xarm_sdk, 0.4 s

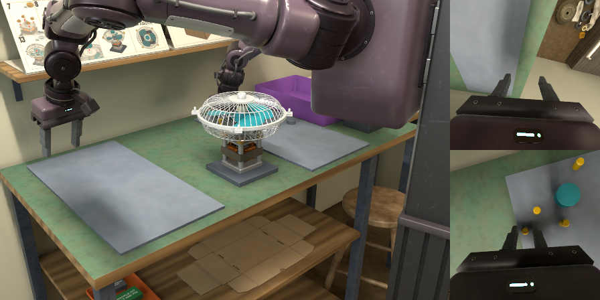R 677 -341 27, 39 -17 -91, -41 -91 0, 30. L 609 337 198, 29 -2 -96, 9 100 0, 60. Base. Camera -218 866 589, 54 -74 -41, -81 -58 -1
right.set_servo_cartesian([677.4, -340.5, 27.2, -179.9, -25.1, -24.1])
right.set_gripper_position(230)
left.set_servo_cartesian([609.0, 336.8, 198.2, 179.8, 17.2, 175.0])
left.set_gripper_position(462)
base.move(0.0, 0.0, 0.0)

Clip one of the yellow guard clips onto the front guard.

right.set_servo_cartesian([676.9, -340.8, 27.1, -179.9, -25.0, -24.0])
right.set_gripper_position(0)
left.set_servo_cartesian([609.2, 336.7, 198.1, 179.8, 17.1, 175.0])
